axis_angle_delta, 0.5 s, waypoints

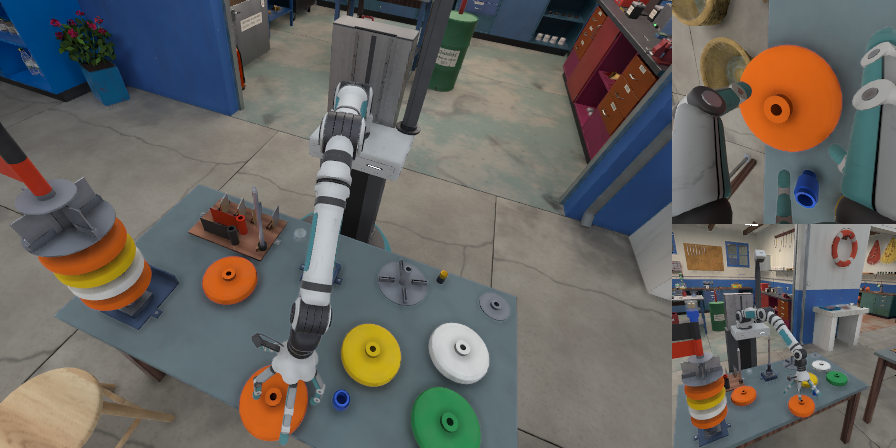R 831 148 84, 35 -7 -93, -59 76 -28, 124, tips 0 -70 147, 113 -37 129, 41 57 147, -41 57 147, -113 -37 129. Base. Camera 1009 274 913, -65 -19 -74, -37 93 8

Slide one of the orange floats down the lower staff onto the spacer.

position: 0.0 -0.1 -4.1; rotation: 0.95 0.30 -0.08 0.2; gripper: 12.4; thumb: 0.0 0.0 0.0; index: 0.0 0.0 0.0; middle: 0.0 0.0 0.0; ring: 0.0 0.0 0.0; little: 0.1 0.1 0.1
base: 0.0 0.0 0.0
